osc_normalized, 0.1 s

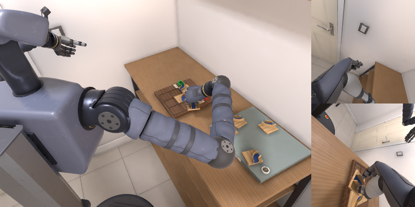R 454 -412 96, 54 8 -83, -16 99 -1, 9, tips 15 29 124, 16 62 126, 6 45 63, -10 43 56, -22 42 51. L 489 112 397, 61 -55 -56, -44 -83 33, 96, tips 15 12 123, 21 -106 124, 4 -106 125, -13 -107 122, -28 -104 102. Camera -324 -467 795, 72 23 -66, 19 -97 -13

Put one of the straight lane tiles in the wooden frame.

[0.084, 0.146, -0.006, -0.003, -0.004, 0.137, 1.00, 0.000, 0.000, 0.000, 0.000, 0.000, 0.000, 0.000, 0.000, 0.000, 0.000, 0.000, 0.000, 0.000, 0.000, 0.000, 0.000, 0.000, 0.000, 0.000, 0.000, 0.000, -1.00, 0.000, 0.000, 0.000, 0.000, 0.000, 0.000, 0.000, 0.000, 0.000, 0.000, 0.000, 0.000, 0.000, 0.000, 0.000]
